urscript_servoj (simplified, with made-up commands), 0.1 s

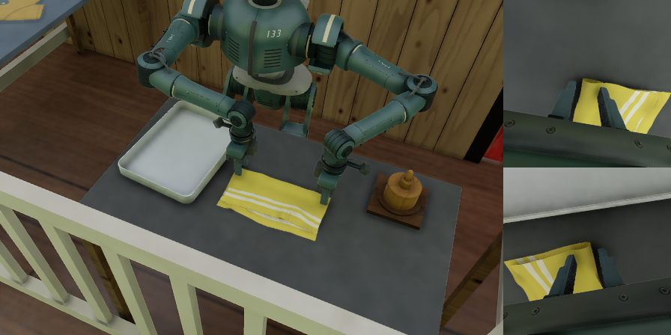R joints 91 3 -96 86 -90 84 -3, 425 69 27, 4 0 -100, -100 7 -4, 34. L joints 91 67 -95 105 -92 84 -56, 444 338 27, 3 0 -100, 100 -8 3, 34. Torso joints 282. Base. Camera 1266 382 1051, -62 -21 -75, -33 94 2
right: servoj([1.5962, 0.0548, -1.6726, 1.5037, -1.5735, 1.4636, -0.0529])
right: rq_move(177)
left: servoj([1.5797, 1.1701, -1.6544, 1.8356, -1.6076, 1.4711, -0.9801])
left: rq_move(177)
set_torso([0.282])
set_base([0.000, 0.000, 0.0000])

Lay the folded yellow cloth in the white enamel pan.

right: servoj([1.5759, 0.0527, -1.6901, 1.5047, -1.5924, 1.4440, -0.0465])
left: servoj([1.5514, 1.1709, -1.6636, 1.8354, -1.6276, 1.4389, -0.9788])
